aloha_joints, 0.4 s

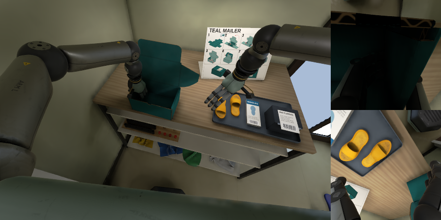R joints 107 39 -117 93 -64 9 13, 601 -230 964, 12 8 -99, -67 75 -2, 126, tips 0 -97 130, 23 96 133, 0 96 132, -23 96 133. L joints 88 24 -110 67 -69 -1 30, 650 220 857, 10 9 -99, 25 96 11, 4, tips 0 14 144, 23 -9 144, 0 -8 143, -23 -7 143. Torso joints 765. Base. Head 6 54. Camera 128 6 1481, 58 6 -82, 10 -99 0
[1.540, 0.418, -1.923, 1.169, -1.211, -0.018, 0.519, 0.03, 0.000, 0.014, 0.144, 0.023, -0.009, 0.144, 0.000, -0.008, 0.143, -0.023, -0.007, 0.143, 1.859, 0.677, -2.048, 1.625, -1.125, 0.155, 0.221, 1.00, 0.000, -0.097, 0.130, 0.023, 0.096, 0.133, 0.000, 0.096, 0.132, -0.023, 0.096, 0.133, 0.765, 0.000, 0.000, 0.000, 0.100, 0.951]

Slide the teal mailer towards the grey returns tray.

[1.499, 0.318, -1.850, 1.096, -1.228, 0.011, 0.649, 0.00, 0.000, -0.004, 0.135, 0.023, -0.001, 0.141, 0.000, 0.001, 0.140, -0.023, 0.000, 0.140, 1.841, 0.573, -2.142, 1.412, -1.124, 0.300, -0.248, 1.00, 0.000, -0.098, 0.129, 0.023, 0.097, 0.133, 0.000, 0.096, 0.133, -0.023, 0.097, 0.133, 0.765, 0.000, 0.000, 0.000, 0.098, 0.950]
